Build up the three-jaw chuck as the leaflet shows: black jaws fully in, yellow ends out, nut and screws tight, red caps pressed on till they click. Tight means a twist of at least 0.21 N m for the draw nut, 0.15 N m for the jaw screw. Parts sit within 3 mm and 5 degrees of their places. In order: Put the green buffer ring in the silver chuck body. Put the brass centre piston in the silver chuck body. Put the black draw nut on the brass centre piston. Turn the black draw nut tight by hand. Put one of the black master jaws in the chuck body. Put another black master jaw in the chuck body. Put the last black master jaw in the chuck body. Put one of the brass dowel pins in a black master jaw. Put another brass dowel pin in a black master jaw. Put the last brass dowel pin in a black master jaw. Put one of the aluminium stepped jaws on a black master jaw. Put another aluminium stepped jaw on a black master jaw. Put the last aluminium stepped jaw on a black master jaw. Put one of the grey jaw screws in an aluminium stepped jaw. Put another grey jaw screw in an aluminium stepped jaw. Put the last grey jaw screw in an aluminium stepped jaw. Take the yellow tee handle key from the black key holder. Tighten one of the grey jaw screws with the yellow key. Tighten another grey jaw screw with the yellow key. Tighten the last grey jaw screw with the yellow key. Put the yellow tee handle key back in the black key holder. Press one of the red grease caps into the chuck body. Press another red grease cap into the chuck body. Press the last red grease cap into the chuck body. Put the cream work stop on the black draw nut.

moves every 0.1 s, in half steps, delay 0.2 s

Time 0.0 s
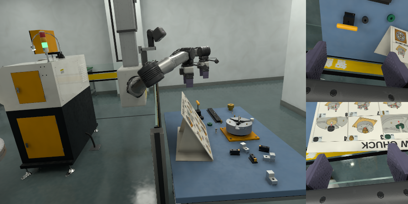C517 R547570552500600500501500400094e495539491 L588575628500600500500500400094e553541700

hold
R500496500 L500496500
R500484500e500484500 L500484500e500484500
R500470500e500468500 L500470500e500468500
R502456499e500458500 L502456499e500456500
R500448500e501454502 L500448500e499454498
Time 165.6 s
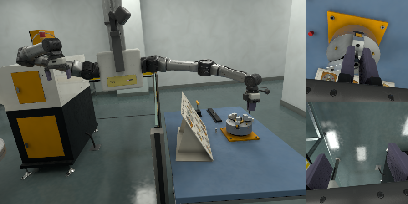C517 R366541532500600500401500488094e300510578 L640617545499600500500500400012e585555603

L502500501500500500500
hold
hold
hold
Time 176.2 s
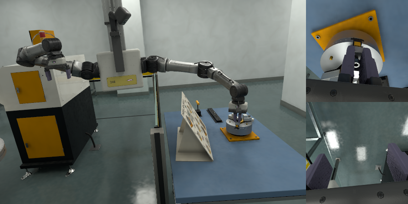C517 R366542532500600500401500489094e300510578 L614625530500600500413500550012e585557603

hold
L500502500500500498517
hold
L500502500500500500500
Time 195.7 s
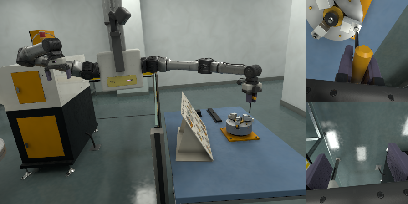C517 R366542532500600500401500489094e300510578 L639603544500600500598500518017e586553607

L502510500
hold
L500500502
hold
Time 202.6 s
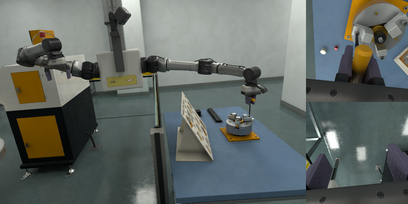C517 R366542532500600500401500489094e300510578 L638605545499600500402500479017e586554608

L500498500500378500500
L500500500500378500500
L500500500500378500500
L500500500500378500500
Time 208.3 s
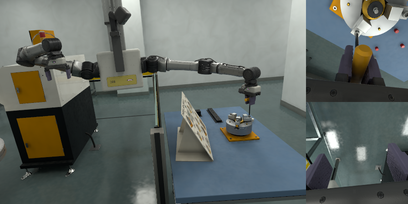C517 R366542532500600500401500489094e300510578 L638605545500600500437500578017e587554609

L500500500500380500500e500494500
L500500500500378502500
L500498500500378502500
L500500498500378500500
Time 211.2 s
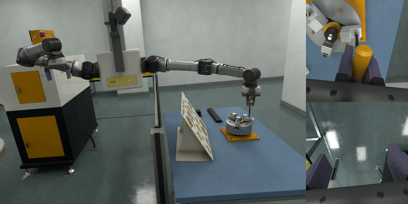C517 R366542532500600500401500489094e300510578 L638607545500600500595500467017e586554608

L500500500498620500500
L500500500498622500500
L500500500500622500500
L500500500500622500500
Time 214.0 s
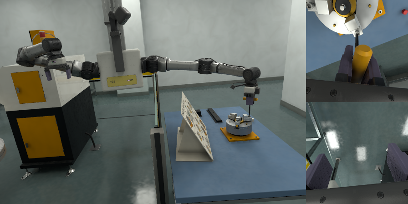C517 R366542532500600500401500489094e300510578 L638606545501600500556500583017e587553609

L500500500500380500500
L500500500500380500500
L500500498500378500500
L500500500500378500500e500498498
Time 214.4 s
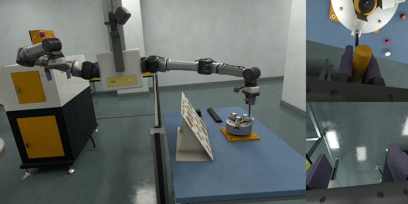C517 R366542532500600500401500489094e300510578 L638606545501600500466500594017e586554608

L498500500500378500500
L500498500498378500500
L500500500498380500500
L500500500500380500500
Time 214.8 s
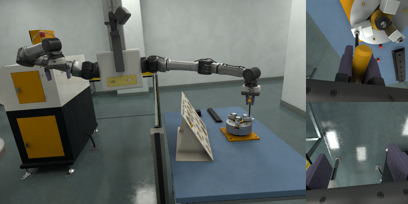C517 R366542532500600500401500489094e300510578 L638606545500600501406500533017e586554608

L500500500500378502500e500496498
L500500498500378502500
L500498500500378500500
L500498500500378500500
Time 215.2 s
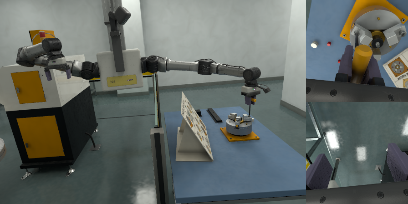C517 R366542532500600500401500489094e300510578 L638606545500600500409500458017e586554608

L500500500500378500500
L500500500500378500500
L500500500500378500500
L502500500500380500500e500494500
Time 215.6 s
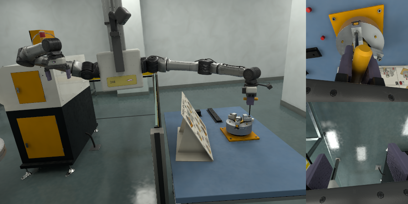C517 R366542532500600500401500489094e300510578 L638606545499600500476500403017e586554608

L500500500500380500500
L500498500500378500500
L500500500500382500500
L500500500500404500500
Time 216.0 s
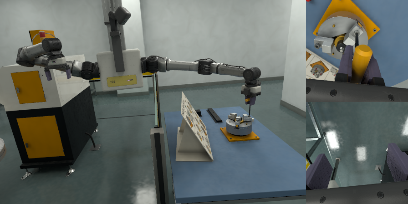C517 R366541532500600500401500489094e300510578 L638606545500600500560500420017e586554608

L500500500500430500500
L502502500500460500500
L502506500
L500506500
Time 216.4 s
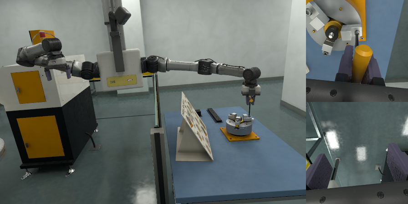C517 R366542532500600500401500489094e300510578 L638606545500600500598500479017e586554609

L500506500
L500504500
hold
hold
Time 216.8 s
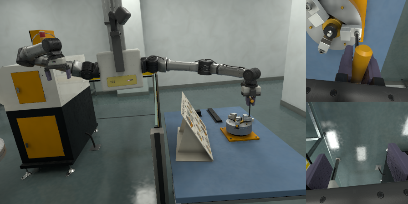C517 R366542532500600500401500489094e300510578 L638607545500600500599500485017e586555608

L500500500500524500500
L500500500500552500500
L500500498500584500500
L500500498500608500500
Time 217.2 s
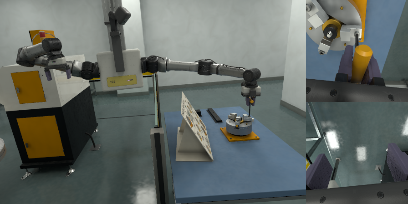C517 R366542532500600500401500489094e300510578 L638607545500600500596500474017e586555608

L500500500500620500500e500496500
L500500500498622500500
L500500500498620500500
L500500500500620500500
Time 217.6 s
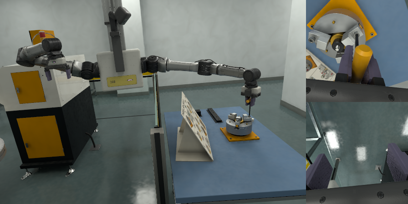C517 R366541532500600500401500488094e300510578 L638607545500600500549500413017e586555608

L500500498500622500500
L500500498500622500500
L500500500500622500500e500496500
L500500500498622500500
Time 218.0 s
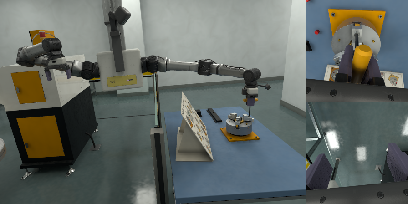C517 R366542532500600500401500489094e300510578 L638607545499600500474500403017e586555608

L500500500498620500500
L500500500500622498500
L500500498500622498500
L500500498500622500500e500496500
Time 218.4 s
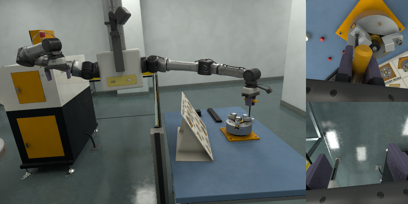C517 R366542532500600500401500489094e300510578 L638607545499600500405500469017e586555608

L501500498500622500500
L500500498498620500500
L500500500498620500500
L500500500500622500500
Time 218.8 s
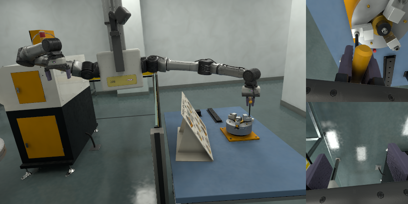C517 R366542532500600500401500489094e300510578 L638607545500600501416500555017e586554608

L500500498500622500500
L500500498500622500500e500492502
L500500498500622500500
L500500500498616500500
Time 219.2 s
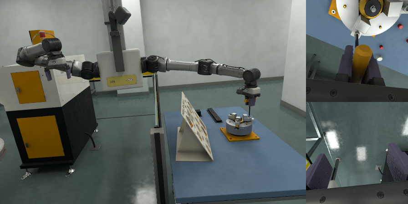C517 R366542532500600500401500489094e300510578 L638607545501600500490500600017e586554608

L500500500498596500500
L500500500500570500500
L500494498500538500500
L500488498500510500500
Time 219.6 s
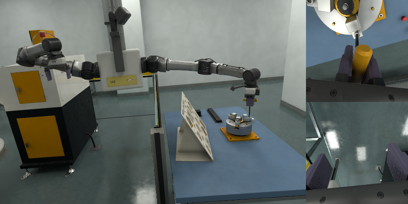C517 R366542532500600500401500489094e300510578 L638607545501600500557500582017e587554609

L502488500500478500500
L500496500500448500500
L500500500500416502500
L500500502500392500500
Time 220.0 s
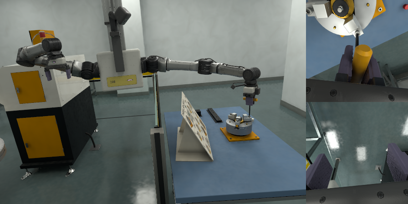C517 R366542532500600500401500489094e300510578 L638606545501600500561500579017e587554609

L500500500500382500500
L500500500500380500500
L500500500500380500500e500492500
L500500500500378500500
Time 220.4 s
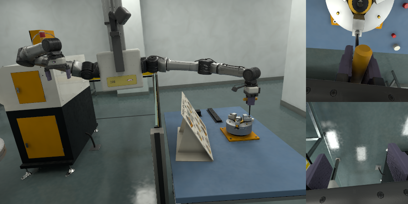C517 R366542532500600500401500489094e300510578 L638606545500600500488500599017e586554608

L500498500500378500500
L498500500500378500500
L498500500500380500500
L500500500500380502500
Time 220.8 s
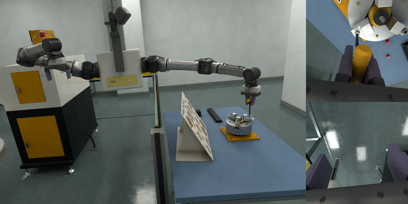C517 R366542532500600500401500489094e300510578 L638606545500600500422500562017e586553608

L502500500500378502500
L500500500500378500500
L500500500500380500500
L500500500500380500500
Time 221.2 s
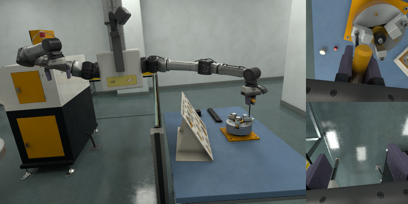C517 R366542532500600500401500489094e300510578 L638606545499600501406500467017e586554608

L500500500500378500500e500496502
L500498500500378500500
L500498500500378500500
L500500500500378500500
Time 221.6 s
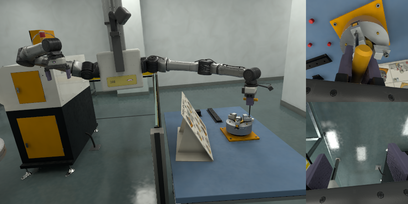C517 R366541532500600500401500488094e300510578 L638606545499600500466500406017e586554608

L500500498500380500500
L500500500500378500500
L500500500500378500500e501492504
L500500500500384500500
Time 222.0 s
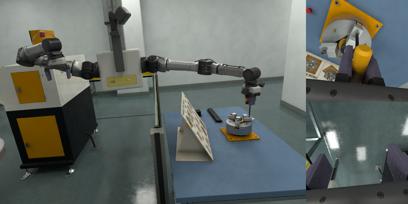C517 R366542532500600500401500489094e300510578 L638606545500600500542500409017e586555608

L502498500500404500500
L500500500500430500500
L500504500500462500500
L500506500500486500500
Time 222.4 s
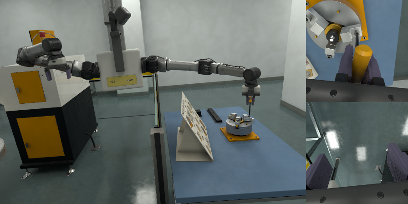C517 R366542532500600500401500489094e300510578 L638606545500600500595500468017e586554608

L500506500
L500506500
hold
hold
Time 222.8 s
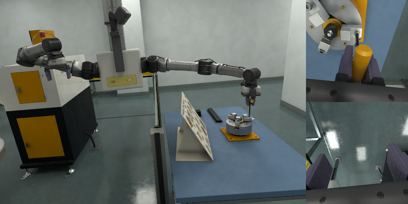C517 R366542532500600500401500489094e300510578 L638607545500600500599500485017e586554608

hold
L500500500498522500500
L500500500498548500500
L500500500500578500500
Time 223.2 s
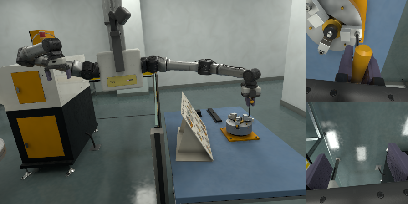C517 R366542532500600500401500489094e300510578 L638608545500600500599500484017e586555608

L500500498500598500500
L500500498500608500500
L500500500500612500500
L500500500498612500500
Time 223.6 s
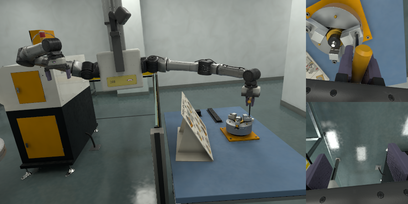C517 R366542532500600500401500489094e300510578 L638608545500600500578500438017e586555608

L500500500498612500500
L500500500500612500500e500494500
L500500498500612500500
L502500500500610500500
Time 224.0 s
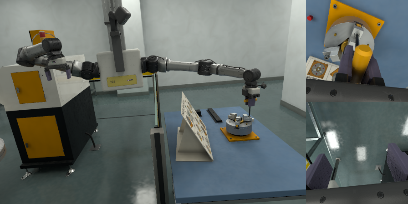C517 R366542532500600500401500489094e300510578 L638608545499600500508500400017e586555608

L500500500500610500500
L500500500500612500500
L500500498500612500500
L501500498498612500500
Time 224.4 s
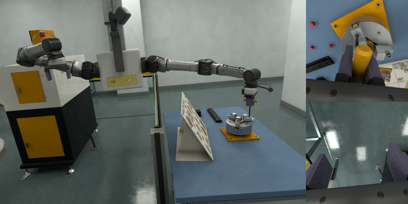C517 R366542532500600500401500489094e300510578 L638608545499600501433500426017e586555608

L501500498498612500500
L500500498498612500500e500494502
L500500498500612498500
L500500498500612498500
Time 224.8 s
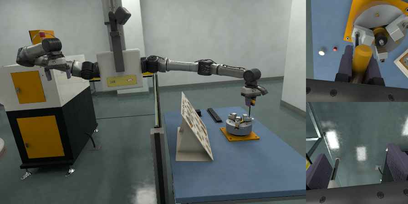C517 R366542532500600500401500488094e300510578 L638608545500600501400499508017e586555607

L500500500500612500500
L500500500498612500500
L500500498498608500500
L500500498500590500500
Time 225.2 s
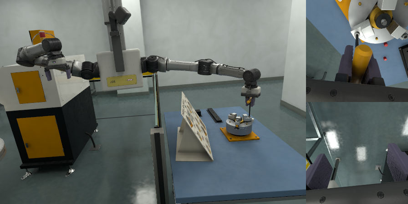C517 R366542532500600500401500489094e300510578 L638608545501600501431500572017e586555608

L500500498500566500500
L500500498500538500500
hold
hold
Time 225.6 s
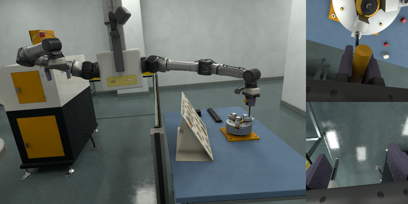C517 R366542532500600500401500489094e300510578 L638608545500600500487500599017e586555608

hold
L500500500500490500500
L500496500500478500500
L500474500500480500500
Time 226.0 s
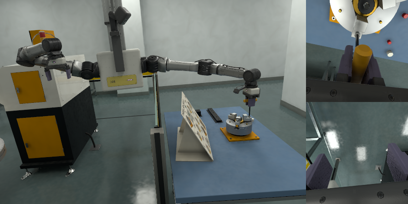C517 R366542532500600500401500489094e300510578 L638608545500600500492500600017e586555608

L498452500500488500500
L497450503500478500500e505474513
L491464506500458500500e506480517
L488480509500440500500
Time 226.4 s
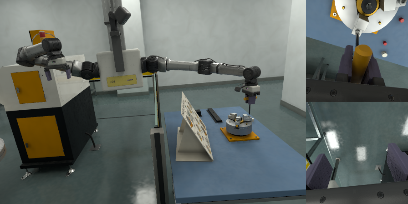C517 R366542532500600500401500489094e300510578 L638601545501600500479500598017e587552609

L484494510500428500500
L482500510500422502500
L482500510500420502500
L483498508500420500500
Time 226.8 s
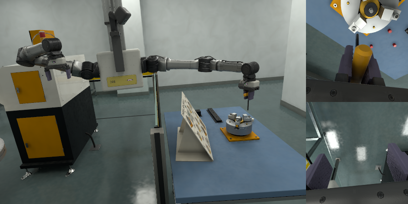C517 R366541532500600500401500489094e300510578 L635598547501600500437500578017e588550614

L484500510500420500500
L482500510498420500500
L482500510500422500500
L482498510500420502500
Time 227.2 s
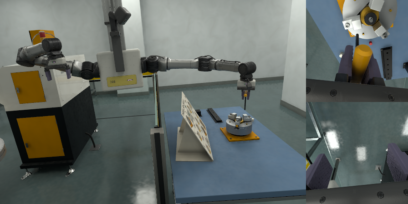C517 R366542532500600500401500489094e300510578 L632598549500600501407500537017e588550618

L484498510500420502500
L484500510500420500500
L482500510500420500500
L482500510500420500500
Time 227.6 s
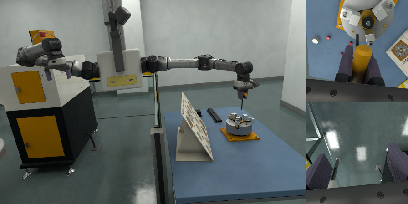C517 R366541532500600500401500489094e300510578 L628598551500600501402500479017e589549622

L482498510500420500500
L484498510500420500500
L484500510499420502500
L482500510499420502500
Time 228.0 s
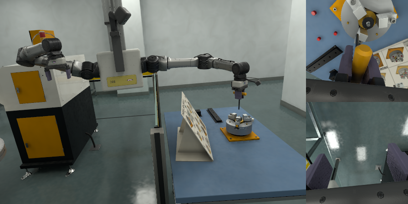C517 R366542532500600500401500489094e300510578 L624598553500600500430500429017e589547627

L482498510500420500500
L484500510500420500500
L484500510500422500500
L484498510500420500500
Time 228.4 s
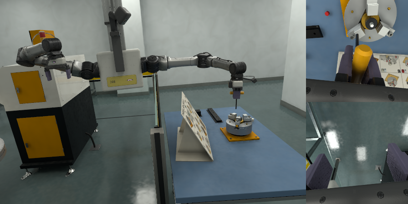C517 R366542532500600500401500489094e300510578 L620597555500600500482500402017e589545631

L481498509500422502500
L483500508500430502500
L488502509500440500500
L491516506500458500500
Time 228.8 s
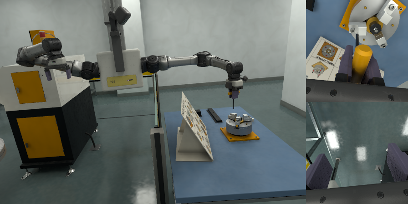C517 R366542532500600500401500489094e300510578 L617597557500600500538500408017e589543634

L495526503500476500500
L498522500
hold
L500500500500500500500
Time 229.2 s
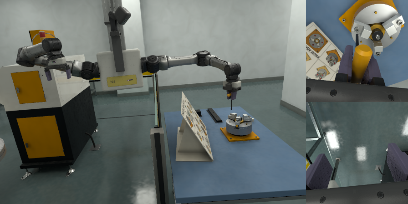C517 R366542532500600500401500489094e300510578 L615601559500600500567500425017e589542635

hold
L500500500
L500512500
L500522502
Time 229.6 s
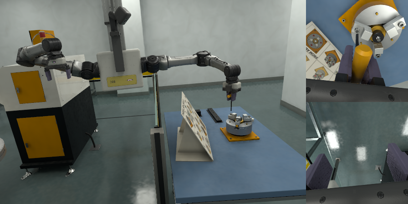C517 R366542532500600500401500489094e300510578 L615602559500600500567500426017e589542635

L500524502
L500518500
L500510500
hold
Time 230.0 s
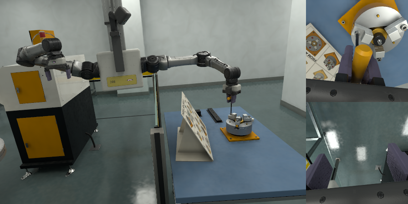C517 R366542532500600500401500489094e300510578 L615606559499600499567500426017e589543635

hold
L500504500500522498500
L500504500500550498500
L500504500500580498500
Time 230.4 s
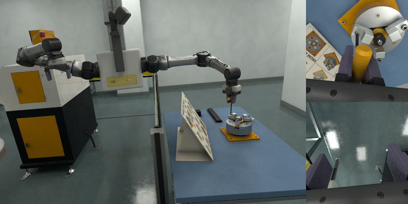C517 R366542532500600500401500489094e300510578 L615606559499600499566500425017e589543635

L501500498500602500500
L501500498502610500500
L500500500500612500500
L500500500500614500500
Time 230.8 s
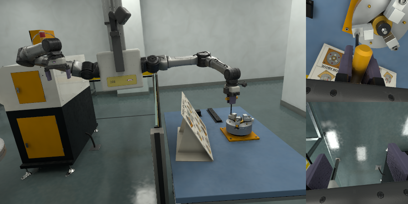C517 R366542532500600500401500489094e300510578 L615606559499600500499500400017e589543634

L500500500500614500500
L502500500500614500500
L502500500500614500500
L500500498500614500500
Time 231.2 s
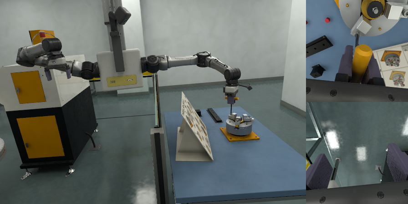C517 R366542532500600500401500489094e300510578 L615607559500600500433500426017e589543634

L500500498500614498500
L500500498500614500500
L500500500500614500500
L500500498498614500500
